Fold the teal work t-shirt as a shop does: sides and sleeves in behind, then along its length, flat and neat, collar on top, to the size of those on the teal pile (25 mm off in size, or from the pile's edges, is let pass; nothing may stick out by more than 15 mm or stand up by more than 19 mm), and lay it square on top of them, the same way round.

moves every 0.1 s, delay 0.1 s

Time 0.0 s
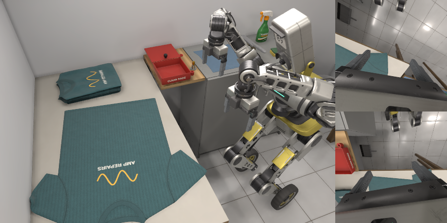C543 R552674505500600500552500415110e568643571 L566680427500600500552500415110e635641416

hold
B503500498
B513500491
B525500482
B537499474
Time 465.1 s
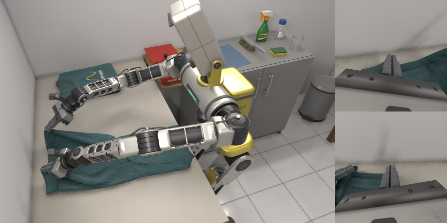C543 R364717451430556456447500585002e455700524 L372730409413548507509500600002e485675395

R500500493 L500513504
R500500494 L501511503
R500500497500501500500 L501507503
R500500498 L500504501
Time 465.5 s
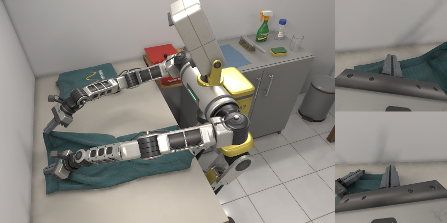C543 R364717448429556456448500585002e454700522 L372736411413548507509500600002e485680396

hold
hold
hold
L500502500500500500520
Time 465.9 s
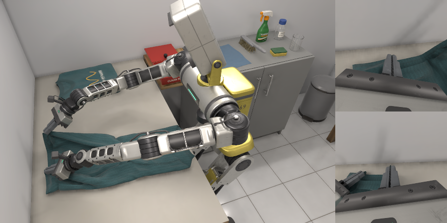C543 R364717448429556457448500585002e454700521 L372736411413548507509500600002e485681397

L500503500500500500527e502505499
hold
hold
L501496500
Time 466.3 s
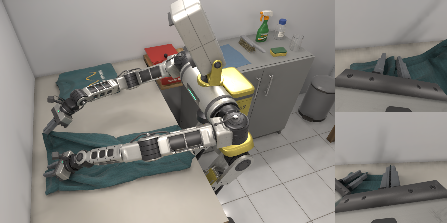C543 R364717448429556457448500585002e454700521 L372737411413548507508500600029e486682396

L502491500500500499504
L504483502500502498500e501484483
L508478505500505498504
L512478511500508497500e504475477
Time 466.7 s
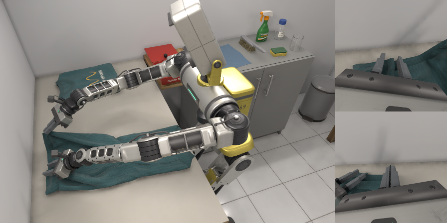C543 R364717448429556457448500585002e454700521 L374732411414550509511500599037e486675389

L515483517499511496504e504479481
L515493522499512496500e502490488
L513503523500511497500e501500494
L509508518500508498500e500504499
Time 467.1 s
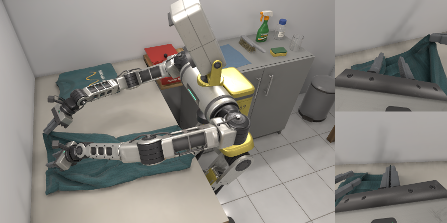C543 R364717448429556457448500585002e454700521 L380726419419554522526500597041e487670384

L504508510500505499500e501504501
L502504505500502499500e500502501
Le500500500
hold
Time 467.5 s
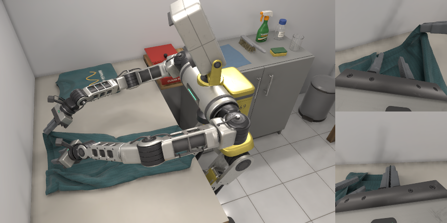C543 R365717448429556457448500585002e454700521 L382729423422556527532500595041e487671384

hold
R500500499 L500501499
R500500497 L500501497 B499500498
R500500494500499500500 L501500494500499500500 B499500493
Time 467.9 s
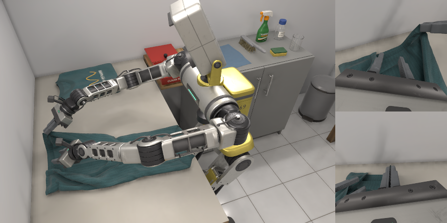C543 R365717448429556457448500586002e454700521 L382729423422556527532500595041e487671384

R500500493 L501499493 B500500488
R500500492500499500500 L501500493500499500500 B500500484
R500500489500498500500 L502501491500498500500e503501492 B499500482
R501499485500498500500 L503500487499498500500e504501489 B499500482
